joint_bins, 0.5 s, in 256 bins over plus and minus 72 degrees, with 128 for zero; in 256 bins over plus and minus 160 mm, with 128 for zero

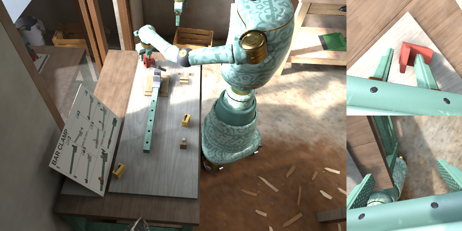R joints 86 64 -78 117 -132 116 15, 420 -296 197, 1 0 -100, -1 -100 0, 110. L joints 75 -3 -69 47 -145 91 145, 599 -39 89, 15 -20 -97, -82 -58 -1, 38. Torso joints 355. Base. Camera 337 1235 1171, 4 -62 -79, -100 -8 0

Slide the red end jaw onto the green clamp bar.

128 128 128 128 128 128 128 254 127 129 128 129 128 127 128 0 128 128 128 128
